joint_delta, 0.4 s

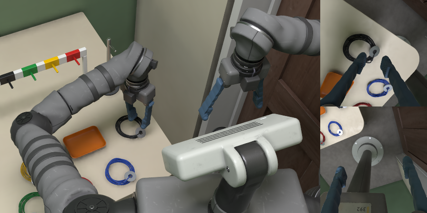R joints 110 32 -69 122 -108 135 -144, 327 -94 1196, 0 0 -100, 19 -98 0, 124. L joints 67 26 -72 90 -144 118 -24, 530 86 873, -9 -8 -99, -70 -70 12, 33. Camera -357 244 2150, 58 -14 -80, -12 -99 9

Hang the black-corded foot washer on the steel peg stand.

L472498501494491470512500
